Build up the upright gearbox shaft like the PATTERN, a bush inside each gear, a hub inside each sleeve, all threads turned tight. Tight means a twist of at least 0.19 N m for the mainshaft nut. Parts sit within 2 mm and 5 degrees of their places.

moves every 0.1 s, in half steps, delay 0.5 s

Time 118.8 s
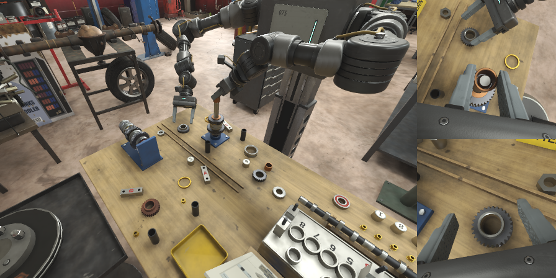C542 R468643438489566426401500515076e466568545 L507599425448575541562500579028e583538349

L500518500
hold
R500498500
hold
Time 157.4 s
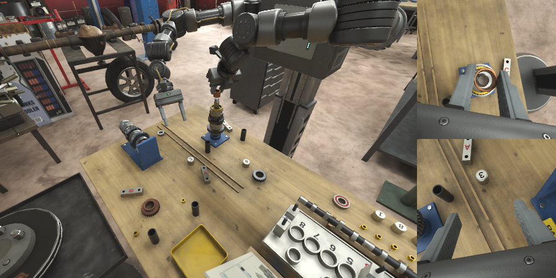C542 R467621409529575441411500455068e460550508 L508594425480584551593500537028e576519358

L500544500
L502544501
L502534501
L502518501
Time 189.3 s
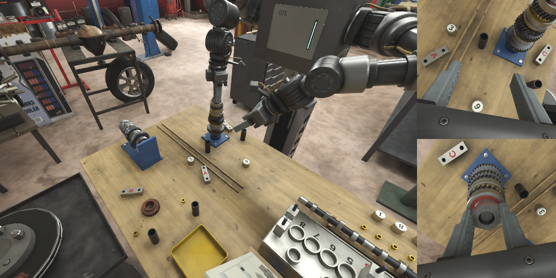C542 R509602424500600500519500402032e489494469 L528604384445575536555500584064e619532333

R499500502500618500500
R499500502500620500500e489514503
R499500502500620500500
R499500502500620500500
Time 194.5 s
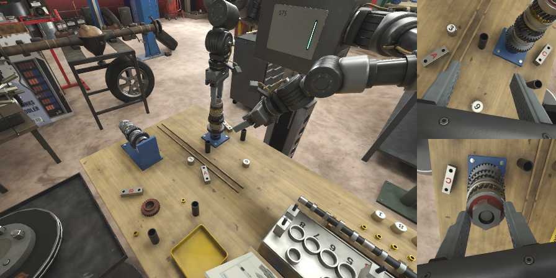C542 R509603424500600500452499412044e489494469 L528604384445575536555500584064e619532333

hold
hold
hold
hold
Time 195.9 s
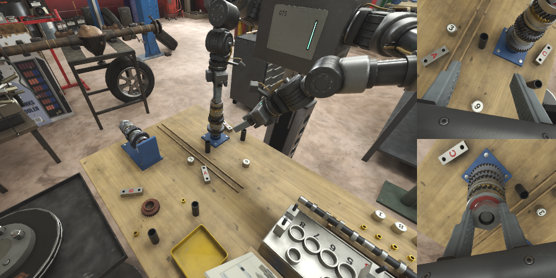C542 R509603424500600500516500401032e490494469 L528604384445575536555500584064e619532333

R499498502499618502500e487514504
R499498502499618502500
R499498502499620502500
R499498502499620502500e491512504
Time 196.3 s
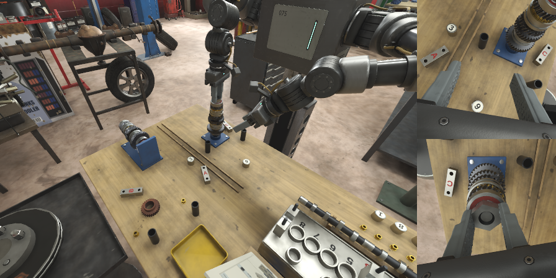C542 R509603423500600500445500417032e487497470 L528604384445575536555500584064e619532333

R499498502499620502500
R499498502499622502500
R499498502499620502500e488514505
R501498503500620500500
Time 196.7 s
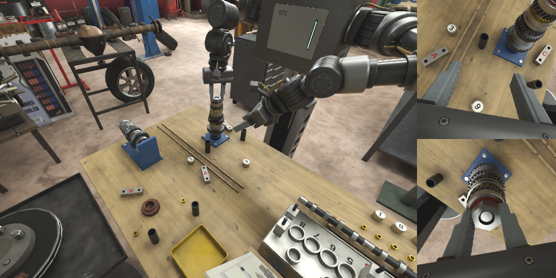C542 R509603423500600500400500499032e484501470 L528604384445575536555500584064e619532333

R501498503500620500500
R501498503499618502500e496510500
R499498502499618502500
R499498502500620500500
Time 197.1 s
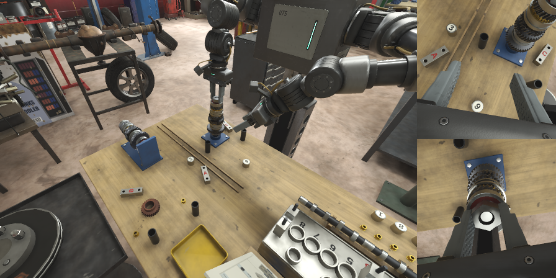C542 R509603423500600500435500576032e481505471 L528604384445575536555500584064e619532333

R499498502500620500500
R499498502500620500500e503498499
R499498502500620500500e504488500
R499498502499620502500
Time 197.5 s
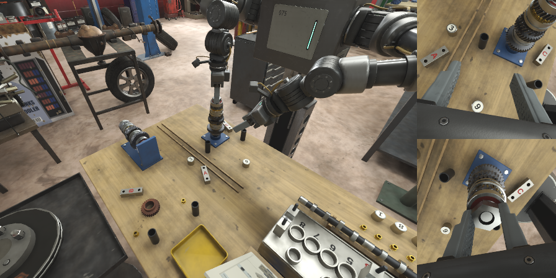C542 R509603424500600500517500599032e480508471 L528604384445575536555500584064e619532333

R499498502500620500500e498508499
R499498502500612500511
R499498502499570502500
R499498502500528500500
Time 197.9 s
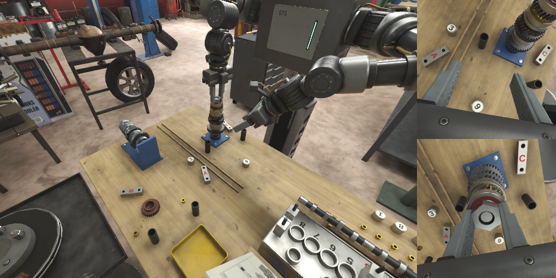C542 R509603424500600500586500551032e478511471 L528604384445575536555500584064e619532333

hold
R502500501500492500500
R503500499500452500500
R501500498500406500500e508484497
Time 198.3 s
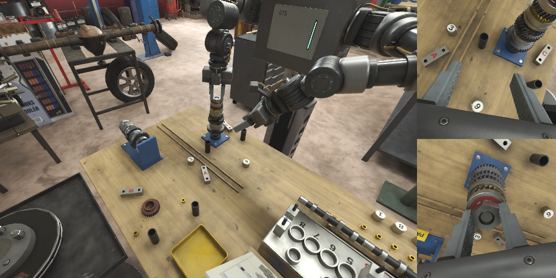C542 R509603424500600500596500472032e478512472 L528604384445575536555500584064e619532333

R500500500500384500500
R501500503500380500500
R499500502500380500500e507482499
R500500500500380500500
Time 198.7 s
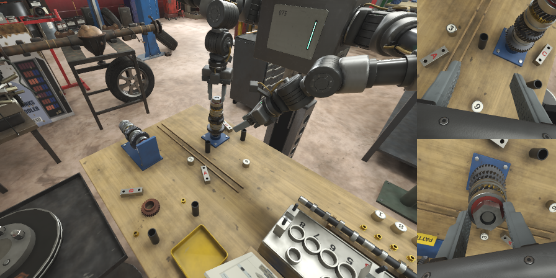C542 R509603424500600500596500473043e478512472 L528604385445575536555500584064e619532333

R500500500500382500500
R500500500500380500500e510482498
R500498500500380500500
R500498500500380500500
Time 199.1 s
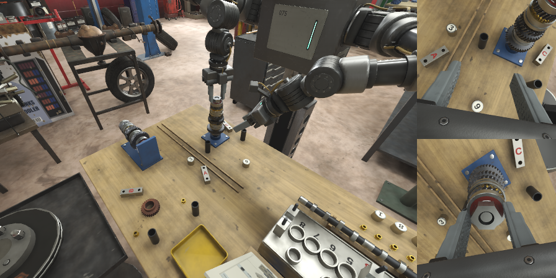C542 R509603424500600500590500543043e479509472 L528604384445575536555500584064e619532333

R500500500500378500500e511482497
R500500500500382500500
R500500500500380500500
R500500500500380500500e513482497
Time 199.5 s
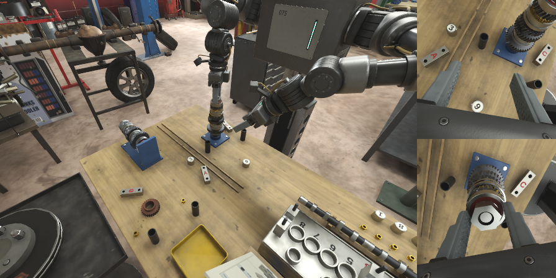C542 R509603424500600500515500599043e481506471 L528604384445575536555500584064e619532333

R499500502500380500500
R500498500500382500500
R502498501500382500500e513482496
R499500502500380500500
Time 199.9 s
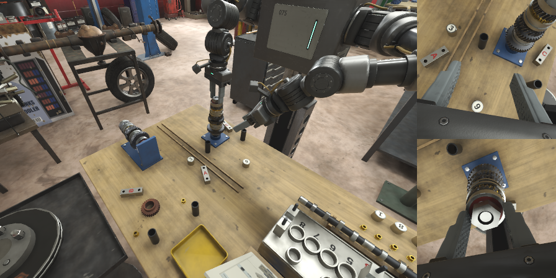C542 R509603424500600500434500575043e483502471 L528604384445575536555500584064e619532333

R500500500500382500500
R502500501500380500500e516482495
R502498501500380500500e507492499
R499498502500380500500
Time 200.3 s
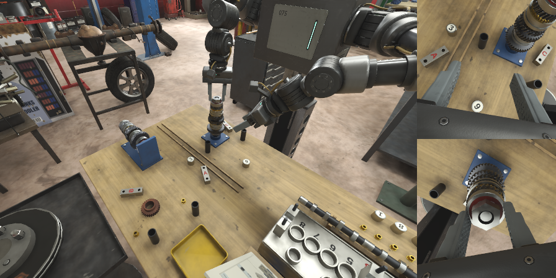C542 R509603424500600500400500498043e485499470 L528604384445575536555500584064e619532333

R500500500501382498500
R498500499500390500476
R500500500500430500500
R502500501500472500500
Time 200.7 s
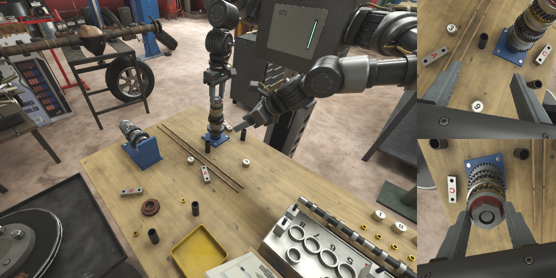C542 R509603424500600500438499422043e488495469 L528604384445575536555500584064e619532333

hold
hold
hold
hold
